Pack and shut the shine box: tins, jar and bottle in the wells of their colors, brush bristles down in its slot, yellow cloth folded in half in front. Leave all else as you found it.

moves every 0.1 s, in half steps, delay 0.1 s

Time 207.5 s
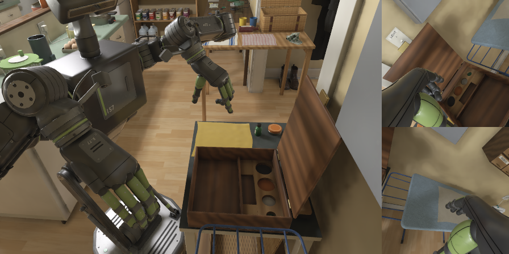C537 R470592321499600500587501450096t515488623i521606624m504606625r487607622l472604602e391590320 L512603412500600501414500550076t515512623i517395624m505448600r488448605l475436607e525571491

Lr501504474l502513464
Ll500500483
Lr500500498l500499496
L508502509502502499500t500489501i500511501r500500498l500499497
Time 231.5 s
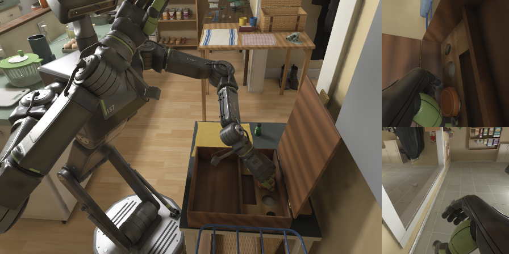C537 R493522389572431508493504600046t515516624i521577625m504577625r488578622l472580609e410592321 L559682403546586521459500591035t514487624i515419625m506455563r490457556l478459551e525616490

R535540505559474569500
R530542511553476563500
R522542514546480556500
R516538516538484549500
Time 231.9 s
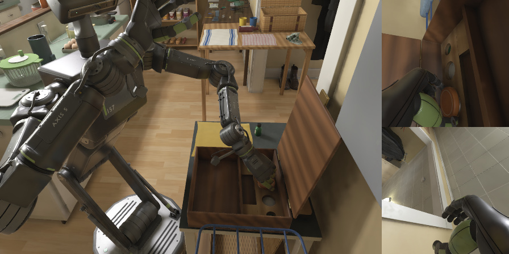C537 R502532389597475502486453587046t515516624i521577625m504577625r488578622l472580609e413593322 L559682404546586521459500591035t514487624i515419625m506455563r490457556l478459551e525616490

R510534515531486542500
R506528513523490533500
R502520511516494523500
R501512509510496515500
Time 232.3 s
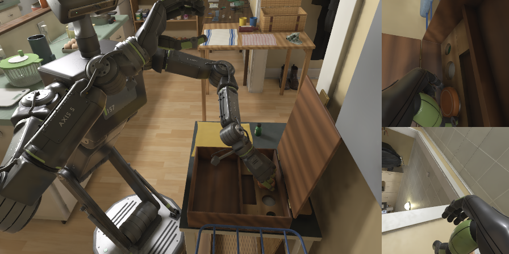C537 R505542392599506510497430571046t515516624i521577625m504577625r488578622l472580609e414593322 L559682404546586521459500591035t514487624i515419625m506455563r490457556l478459551e525616490

R501504504505498507500
hold
hold
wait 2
R498496504
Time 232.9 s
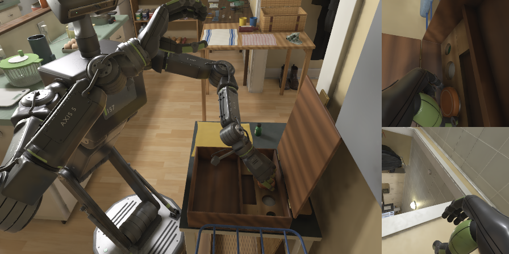C537 R506544393599512512500427568046t515516624i521577625m504577625r488578622l472580609e415593322 L559682404546586521459500591035t514487624i515419625m506455563r490457556l478459551e525616490

R496496505
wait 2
Lt502483497i502517498
Lt501492499i501508499
Lt500501500i500499500
Lt500502500i500498500
